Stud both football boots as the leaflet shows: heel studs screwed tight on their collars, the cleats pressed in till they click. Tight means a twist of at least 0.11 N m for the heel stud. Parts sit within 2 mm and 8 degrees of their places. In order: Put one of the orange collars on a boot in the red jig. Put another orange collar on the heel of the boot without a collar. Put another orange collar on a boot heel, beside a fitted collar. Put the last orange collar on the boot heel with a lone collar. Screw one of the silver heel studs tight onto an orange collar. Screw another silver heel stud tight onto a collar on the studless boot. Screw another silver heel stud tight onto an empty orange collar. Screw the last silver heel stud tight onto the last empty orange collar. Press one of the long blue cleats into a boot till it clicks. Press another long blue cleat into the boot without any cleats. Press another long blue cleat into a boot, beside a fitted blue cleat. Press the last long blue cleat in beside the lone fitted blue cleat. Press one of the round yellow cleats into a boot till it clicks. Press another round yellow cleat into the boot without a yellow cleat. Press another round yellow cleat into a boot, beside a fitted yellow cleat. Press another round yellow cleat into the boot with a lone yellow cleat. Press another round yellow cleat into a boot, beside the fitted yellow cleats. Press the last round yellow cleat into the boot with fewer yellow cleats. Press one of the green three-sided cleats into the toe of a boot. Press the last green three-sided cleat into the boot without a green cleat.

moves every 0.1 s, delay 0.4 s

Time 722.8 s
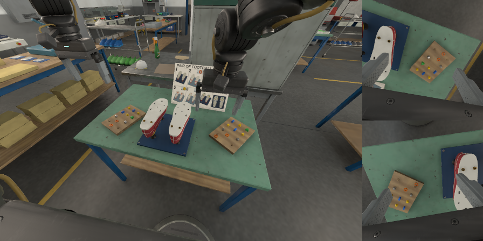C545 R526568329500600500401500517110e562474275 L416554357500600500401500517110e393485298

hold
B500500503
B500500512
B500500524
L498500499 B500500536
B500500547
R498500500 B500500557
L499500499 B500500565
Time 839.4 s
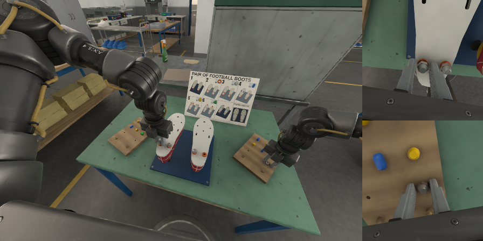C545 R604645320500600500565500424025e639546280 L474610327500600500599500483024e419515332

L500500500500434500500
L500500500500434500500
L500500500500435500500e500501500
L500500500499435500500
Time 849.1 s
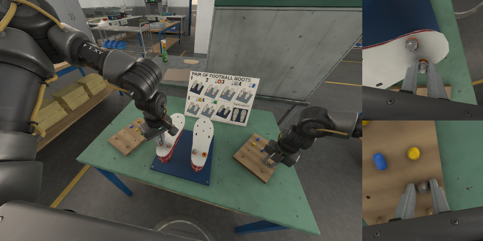C545 R604645320500600500565500424025e639546280 L474610327500600500409500458015e420513332

hold
L500500500500486500500
L500499500500463500500
L500499500500444500500
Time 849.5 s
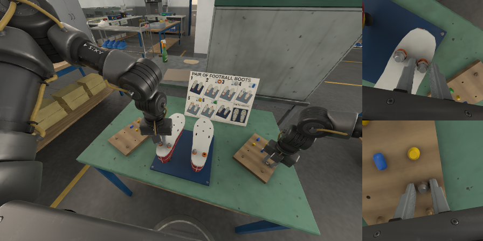C545 R604645320500600500565500424025e639546280 L474611327500600500400500505024e420512331

L500500500500436500500e499501500
L499501500500434500500
L499500500500434500500
L500499499500434500500e499501501
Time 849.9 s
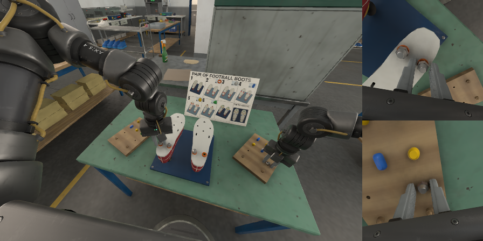C545 R604645320500600500565500424025e639546280 L475610327500600500406500466024e420513332

L500500500500435500500
L500500500500435500500e500500500
L500500500500434500500
L500500500500435500500
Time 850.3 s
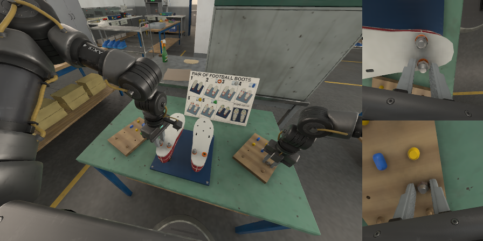C545 R604645319500600500565500424025e639546280 L474610327500600500466500406024e419514332

L500500499500434500500e499501501
L500500500500435500500
L500500500500435500500
L500500500500435500500e500501500
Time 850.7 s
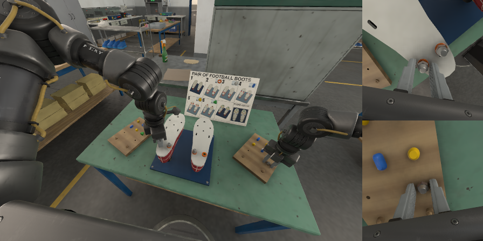C545 R604645319500600500565500424025e639546280 L474610327500600500551500414024e419514332

L499500500500435500500
L499500500500434500500
L500500499500434500500e500501501
L500500500500434500500
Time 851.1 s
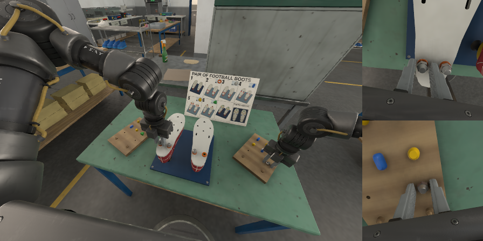C545 R604645319500600500565500424025e639546280 L474610327500600500599500483024e419515332

L501500500500435500500
L500500500500434500500e500501500
L500500500500435500500
L500499500500434500500
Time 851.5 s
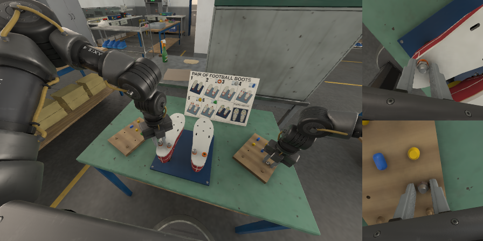C545 R604645320500600500565500424025e639546280 L474610327500600500576500564024e419516333

L500500499499435500500e500501501
L500500500499447500500
L499500500500470500500
hold
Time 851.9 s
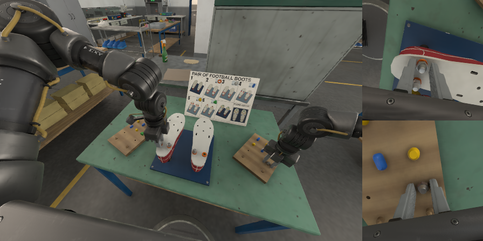C545 R604645320500600500565500424025e639546280 L474610327500600500500500600024e419516333

hold
hold
L500500500500500500476
hold
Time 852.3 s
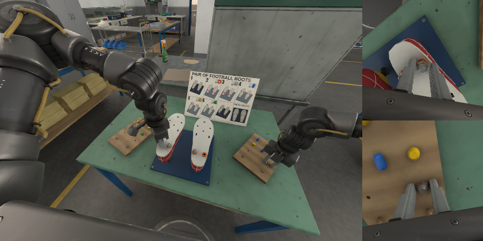C545 R604645319500600500565500424025e639546280 L474611327500600500453500589024e419516333

hold
hold
L500500500500513500500
L500500500500536500500
L500500500500556500500e500498499
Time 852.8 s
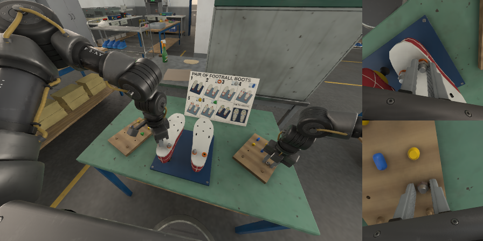C545 R604645320500600500565500424025e639546280 L474611327500600500453500588015e419516333

L500500500500565500500
L500500500500565500500
L500500500500565500500e501498499
L500500500500565500500
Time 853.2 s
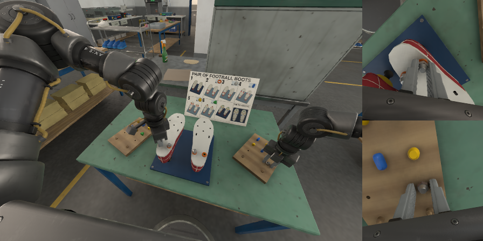C545 R604645319500600500565500424025e639546280 L474611327500600500481500598015e419516333

L500500500500566500500
L500500500500566500500e501498499
L500500500500566500500
L500500500501566500500
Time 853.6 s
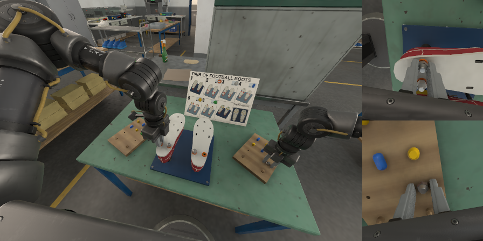C545 R604645320500600500565500424025e639546280 L474610327500600500562500578015e419516333

L500500500501566500500e501497499
L500500500500566500500
L500500500500565500500
L500500500500566500500e500498499
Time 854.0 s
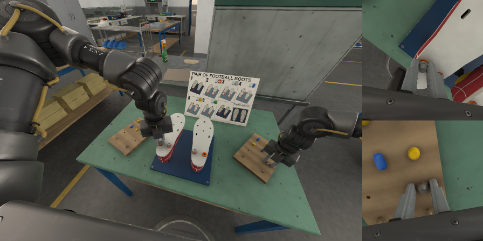C545 R604645320500600500565500424025e639546280 L474610327500600500600500503015e419515332

L500500500500566500500
L500500500500565500500
L500500500500566500500e501498499
L500500500500566500500
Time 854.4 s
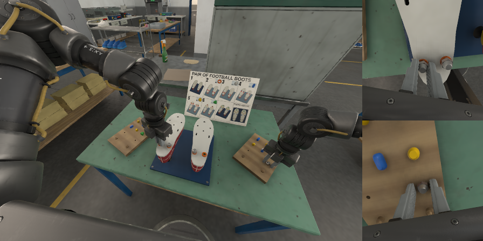C545 R604645320500600500565500424025e639546280 L474610327500600500566500425015e419514332

L500500500500566500500
L500500500500566500500e501497499
L500500500500566500500
L500500500500565500500
